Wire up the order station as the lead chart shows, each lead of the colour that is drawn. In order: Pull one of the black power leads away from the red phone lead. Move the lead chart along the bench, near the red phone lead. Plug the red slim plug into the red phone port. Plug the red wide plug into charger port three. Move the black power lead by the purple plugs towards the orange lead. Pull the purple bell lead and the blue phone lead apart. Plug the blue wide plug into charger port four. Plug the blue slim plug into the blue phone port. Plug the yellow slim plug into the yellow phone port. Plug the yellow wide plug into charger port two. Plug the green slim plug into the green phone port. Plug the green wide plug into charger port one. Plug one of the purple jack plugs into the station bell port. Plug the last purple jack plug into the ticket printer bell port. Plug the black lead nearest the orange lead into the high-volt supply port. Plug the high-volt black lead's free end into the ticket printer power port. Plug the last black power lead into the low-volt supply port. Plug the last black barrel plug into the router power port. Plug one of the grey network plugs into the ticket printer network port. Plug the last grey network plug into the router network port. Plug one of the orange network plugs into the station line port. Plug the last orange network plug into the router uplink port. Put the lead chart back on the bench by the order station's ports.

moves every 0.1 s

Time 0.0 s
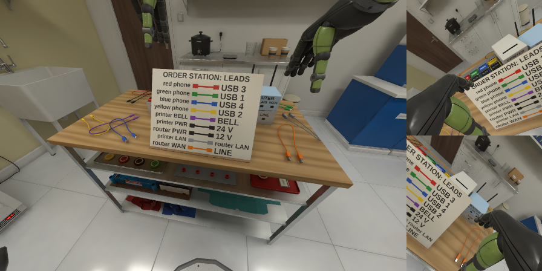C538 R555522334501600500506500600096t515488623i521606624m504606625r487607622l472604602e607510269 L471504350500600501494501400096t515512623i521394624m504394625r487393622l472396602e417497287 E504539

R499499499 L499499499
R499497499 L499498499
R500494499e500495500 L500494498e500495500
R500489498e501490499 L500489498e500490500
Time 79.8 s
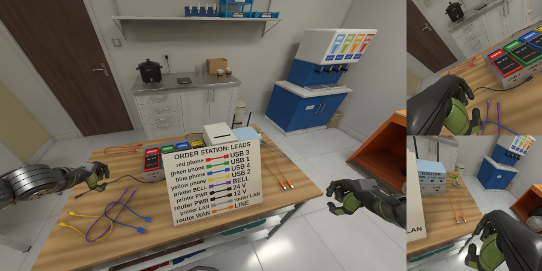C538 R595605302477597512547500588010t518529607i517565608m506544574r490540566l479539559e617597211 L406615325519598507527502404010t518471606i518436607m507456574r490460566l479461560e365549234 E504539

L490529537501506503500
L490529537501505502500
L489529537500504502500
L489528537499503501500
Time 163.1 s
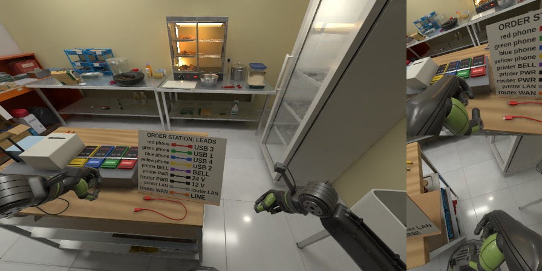C538 R543630308431571488547557568009t517530606i517565608m506543574r490540566l479539560e611608238 L410605311524597509536500407009t518470606i518435607m506456574r490460566l479461559e368535222 E504539

R448511505494496505500
R447509505494495503500
R446507504495493501500
R446505503497492499500
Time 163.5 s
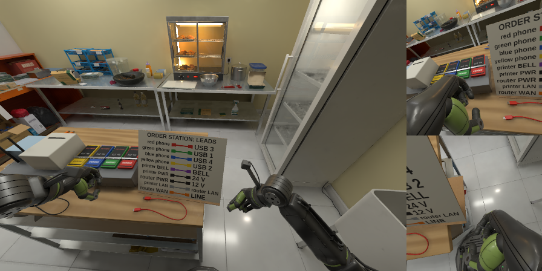C538 R520634309430568477540564566009t517530606i517565608m506543574r490540566l479539560e594618253 L411605311524597509536500407009t518470606i518435607m506456574r490460566l479461559e369535222 E504539

R446504501498493497500
R446503500499492496500
R446503498502491494500
R445502497504491491500e457496533
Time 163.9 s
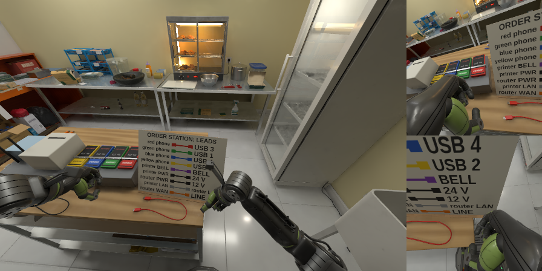C538 R496636308440573469536560571009t517530606i517565608m506543574r490540566l479539560e575621266 L411605311524597509536500407009t518470606i518435607m506456574r490460566l479461559e369535222 E504539

R444501496507491489500e461485542
R445501496510491487500e462474548
R446502496514492485500e457467547
R447502496518492484500e449462542
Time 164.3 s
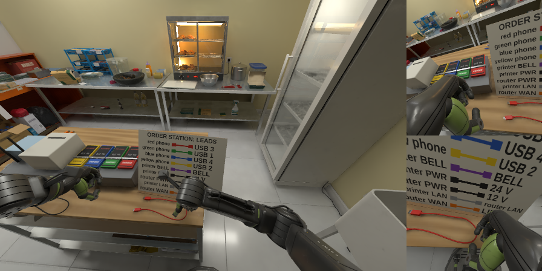C538 R473638307461589477536538585009t517530606i517565608m506543574r490540566l479539560e557611285 L411605311524597509536500407009t518470606i518435607m506456574r490460566l479461559e369535222 E504539

R453503496521493484500e444469526 L501499499
R460504497521494485500
R468510497518495488500
R478517498514497491500e467500489
